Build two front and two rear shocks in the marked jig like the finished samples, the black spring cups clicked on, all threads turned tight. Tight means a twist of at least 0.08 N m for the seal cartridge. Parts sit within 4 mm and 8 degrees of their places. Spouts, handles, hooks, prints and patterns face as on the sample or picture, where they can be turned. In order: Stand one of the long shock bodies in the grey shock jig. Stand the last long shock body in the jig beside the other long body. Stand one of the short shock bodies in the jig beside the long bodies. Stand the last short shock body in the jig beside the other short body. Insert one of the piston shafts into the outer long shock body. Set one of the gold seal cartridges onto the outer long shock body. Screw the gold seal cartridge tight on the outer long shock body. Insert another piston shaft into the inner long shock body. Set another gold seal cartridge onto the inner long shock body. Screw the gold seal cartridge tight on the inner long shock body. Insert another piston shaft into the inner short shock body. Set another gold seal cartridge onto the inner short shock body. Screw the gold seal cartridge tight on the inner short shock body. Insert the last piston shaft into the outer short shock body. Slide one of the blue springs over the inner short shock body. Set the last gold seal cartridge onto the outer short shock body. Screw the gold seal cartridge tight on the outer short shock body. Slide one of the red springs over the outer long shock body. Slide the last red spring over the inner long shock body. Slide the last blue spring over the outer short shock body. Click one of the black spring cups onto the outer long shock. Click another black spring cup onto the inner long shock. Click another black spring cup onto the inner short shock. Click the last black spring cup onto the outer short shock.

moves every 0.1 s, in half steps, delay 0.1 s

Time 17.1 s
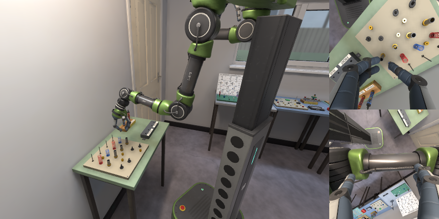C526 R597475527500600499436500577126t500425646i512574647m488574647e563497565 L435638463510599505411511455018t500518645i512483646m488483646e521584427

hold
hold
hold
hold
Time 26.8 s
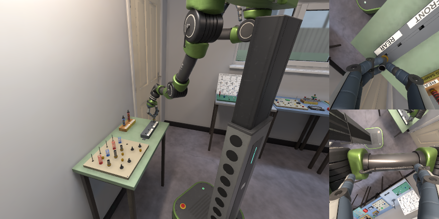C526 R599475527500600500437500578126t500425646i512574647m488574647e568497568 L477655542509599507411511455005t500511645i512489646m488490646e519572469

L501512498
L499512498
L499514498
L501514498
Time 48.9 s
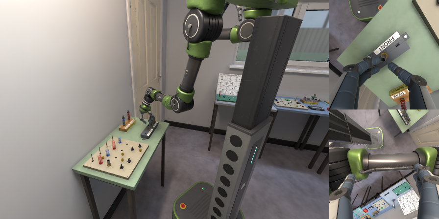C526 R599475527500600500437500578126t500425646i512574647m488574647e568497568 L468652511510599507411512455016t500517645i512484646m488483646e525583443

L439486380
L435496375
L435500375498502501500
L436502377
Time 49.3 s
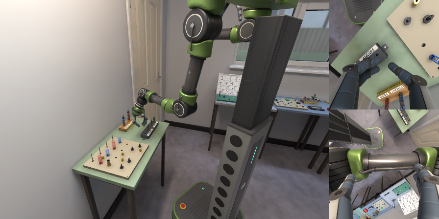C526 R599475527500600500437500578126t500425646i512574647m488574647e568497568 L456648489511599507411513456017t500518645i512484646m488483646e527585433

L436502377
L436504377
L436506377499502502500
L436508377
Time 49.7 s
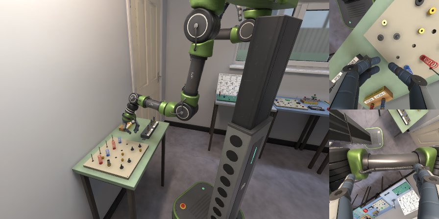C526 R599475527500600500437500578126t500425646i512574647m488574647e568497568 L446649470511599506411512457017t500518645i512484646m488483646e529585428

L436510377
L436512377
L438514376
L436516379498502501500
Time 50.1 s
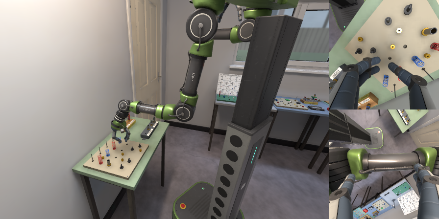C526 R599475527500600500437500578126t500425646i512574647m488574647e568497568 L433651446510599506410512457017t500518645i512484646m488483646e527585427

L437518381
L444522391
L452524405499500502500
L465524429
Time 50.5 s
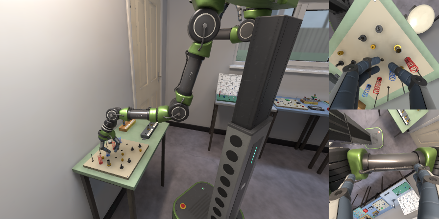C526 R598475527500600500437500578126t500425646i512574647m488574647e568497568 L423655426511599506410512458017t500518645i512484646m488483646e519584425

L479522454
L491516476
L497508490498502501500
hold
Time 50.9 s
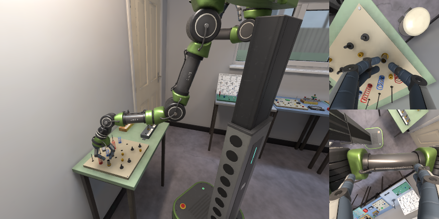C526 R598475527500600500437500578126t500425646i512574647m488574647e568497568 L419659419510599506410512458017t500518645i512484646m488483646e514583423

hold
hold
hold
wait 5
L504510501501498502500
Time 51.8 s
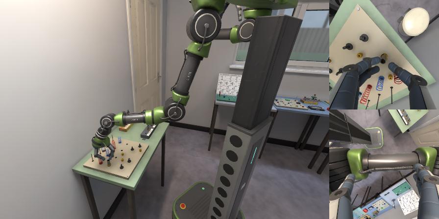C526 R598475527500600500437500578126t500425646i512574647m488574647e568497568 L418659418510599505410511459017t500518645i512484646m488483646e513583423

L506522500
L506534500
L504536499t500497500i500503500m500502500
L502528499t500495500i500504500m500504500
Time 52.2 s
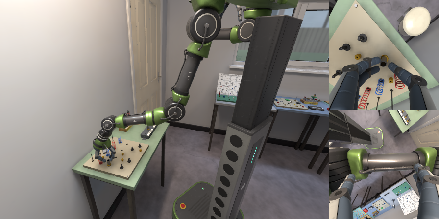C526 R599475527500600500437500578126t500425646i512574647m488574647e568497568 L419663418509599505410511458017t500518645i512484646m488483646e513583423

L502516499i500504500
Lt500495500i500504500m500504500
Lt500495500i500504500m500504500
Lt500501500i500505500m500504500
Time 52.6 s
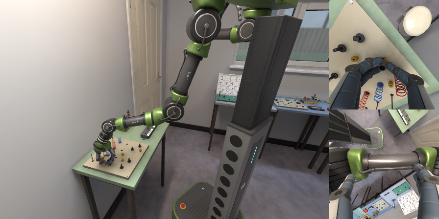C526 R598475527500600500437500578126t500425646i512574647m488574647e568497568 L419666418509599505410511458008t500513646i512488647m488487646e512582423

Lt500498499i500501500m500501500
Lt500495497i500503498m500503498
L502498499t500491496i500505497m500505497
L502486499i500506497
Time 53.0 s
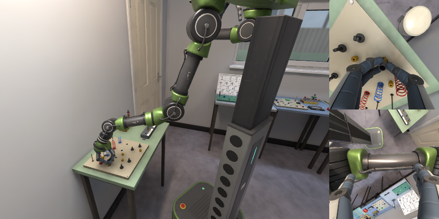C526 R599475527500600500437500578126t500425646i512574647m488574647e568497568 L419666418509599505410511458006t500512645i512489646m488488646e512582423

L502470499
L502440501
L509418508
L524422539
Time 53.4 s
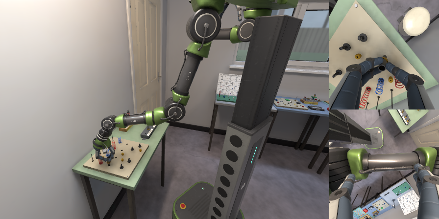C526 R598475527500600500437500578126t500425646i512574647m488574647e568497568 L419660419509599505410510458005t500511644i512489646m488489645e513583423

L545446577
L562472607499498498500
L567484618
L567492620
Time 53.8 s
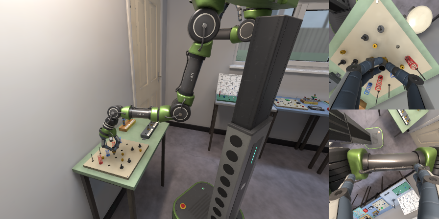C526 R599475527500600500437500578126t500425646i512574647m488574647e568497568 L426651432509599505410510457005t500511644i512489646m488489645e521584425

L569496618
L569498618
L569498618502498499500
L567500618
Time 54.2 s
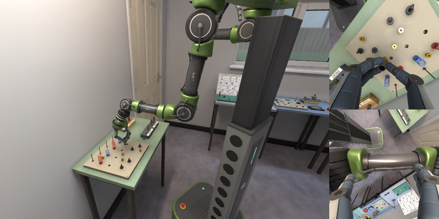C526 R599475527500600500437500578126t500425646i512574647m488574647e568497568 L438651453509599504410510457005t500511644i512489646m488489645e528585426

L567502618
L567502618501498498500
L567504620
L567506618
